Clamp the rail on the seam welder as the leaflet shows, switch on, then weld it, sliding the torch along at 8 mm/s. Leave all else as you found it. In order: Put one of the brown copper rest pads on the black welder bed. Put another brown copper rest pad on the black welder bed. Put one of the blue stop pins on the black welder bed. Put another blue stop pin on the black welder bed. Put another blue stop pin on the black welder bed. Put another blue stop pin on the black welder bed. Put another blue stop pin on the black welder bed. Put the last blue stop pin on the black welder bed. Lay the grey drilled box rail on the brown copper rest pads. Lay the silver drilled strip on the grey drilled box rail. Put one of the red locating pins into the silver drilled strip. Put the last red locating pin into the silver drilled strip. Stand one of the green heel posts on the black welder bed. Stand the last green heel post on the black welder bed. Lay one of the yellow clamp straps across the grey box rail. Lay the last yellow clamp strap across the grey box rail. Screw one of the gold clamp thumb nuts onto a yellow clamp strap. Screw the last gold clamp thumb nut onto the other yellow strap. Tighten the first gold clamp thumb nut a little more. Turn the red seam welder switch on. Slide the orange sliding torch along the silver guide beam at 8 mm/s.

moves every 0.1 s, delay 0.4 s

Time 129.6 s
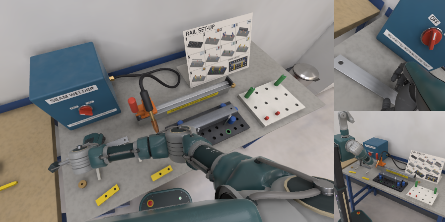C559 R420675302500600500463500593026t516519606i516575608m506544575r490540566l479539560e513618289 E491559

R500505499
R500505499
R500505499e501505493
R501505499e501507490
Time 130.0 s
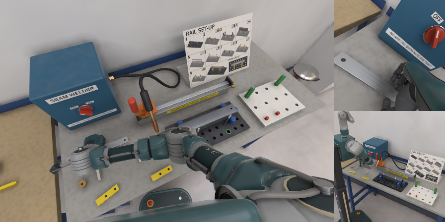C559 R420677301500600500463500593026t516519606i516575608m506544575r490540566l479539560e513619289 E491559

R501499499t501500500i500501501e500498503
R501499499
Rt500500501
Rt499500500
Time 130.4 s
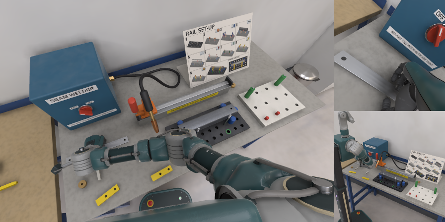C559 R420678301500600500463500593025t516519606i516574607m506544575r490540566l479539560e513619287 E491559

hold
hold
Rt501504500i501495500
R501500498
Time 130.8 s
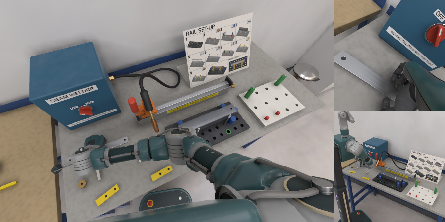C559 R420678301500600500463500593026t516519606i516575608m506544575r490540566l479539560e513619288 E491559

Ri500495500
Rt500502500i500495500
R500500499i500495500
Rt500503500i500499500
Rt501503500i500501500
Rt501504500
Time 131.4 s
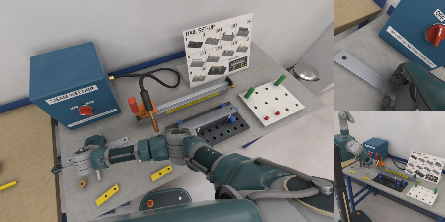C559 R421678301500600500463500593020t517522606i517570608m506544575r490540566l479539560e513619288 E491559

Rt500501500i500499500
Rt500503498i501494498m500500498r500500499l500500499
R500501499t500508497i502489496m500500497r500500497l500500497
R500501499t501513495i503486494m500500497
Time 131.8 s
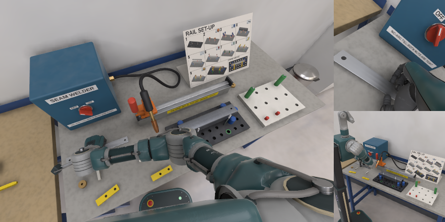C559 R420678301500600500463500593016t517526606i517569608m506544575r490540566l479539560e513619288 E491559

Rm500500497r500500497l501500497
Rt501515495i502485494m500500497r500500497
Rm500500497r500500497l500500498
Ri502485493m500500497r500500497l500500498
Rm500500497r500500497l500500498
R500500499
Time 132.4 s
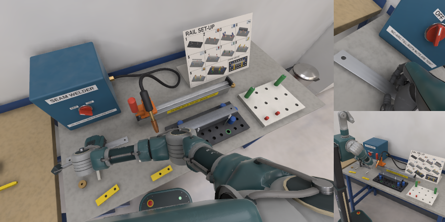C559 R420678301500600500463500593014t518527606i518567607m506544571r490540563l479539557e513619288 E491559

R500498499m501500497r500501498l500501498
R500495499
R500490499
R500484499m500501498r499501499l500501499
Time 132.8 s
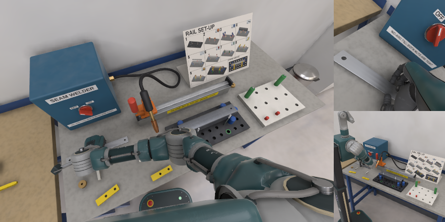C559 R420678301500600500463500593014t517527607i517567608m506544567r490540559l479540554e513619288 E491559

R500473499
R500460499
R500449500t501515493r500502499e497488514
R500444500e495485516
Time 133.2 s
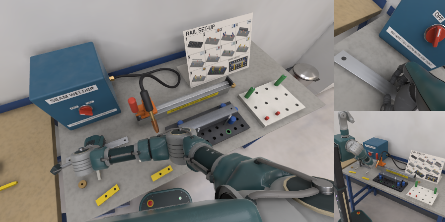C559 R421676301500600500463500593014t517526607i517567608m507544564r490540558l479541552e513619288 E491559

R500444499e492483516
R499447499e491476520
R499460499e492477518
R499475499e494485512
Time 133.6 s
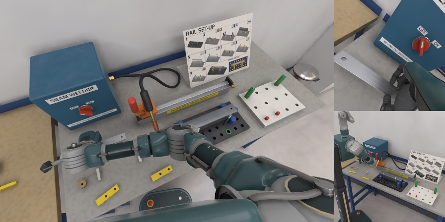C559 R421663301500600500463500593014t517526608i517566608m507545563r490542557l478541551e513616292 E491559

R501490499e498495504
R501495499e499498502
hold
hold
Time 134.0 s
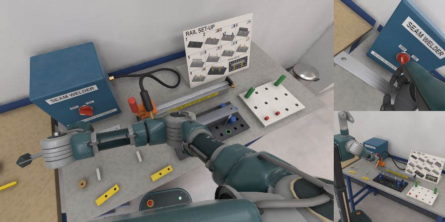C559 R420643301500600500462499593014t517526608i517567608m507545563r490543556l478541551e510608299 E491559

hold
B499498500
B497490500
B492478500
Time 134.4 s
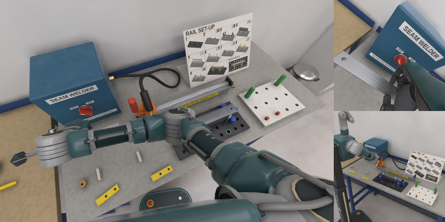C559 R421640300500600500462500593014t517526608i517566608m507545563r490543556l478541551e510607300 E491559

B488464500
B483453500
B481445500
B479441500
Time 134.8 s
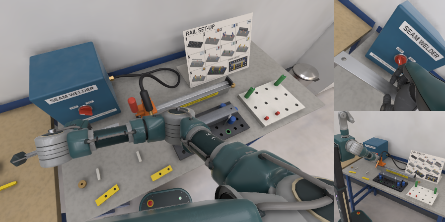C559 R421641300500600500462500593014t517526608i517566608m507545563r490543556l478541551e511607299 E491559

B480441500
B480443500
B482449500
B485457500
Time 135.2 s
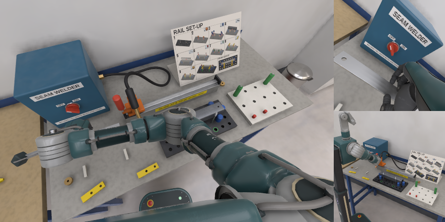C559 R421640300500600500463500593014t517526608i517566608m507545563r490543556l478541551e511607300 E491559

B489468500
B493480500
hold
hold
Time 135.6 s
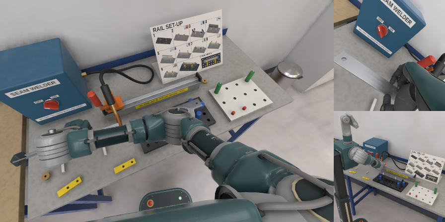C559 R420640300500600500462500593014t517526608i517566608m507545563r490543556l478541551e509607300 E491559

hold
hold
hold
hold
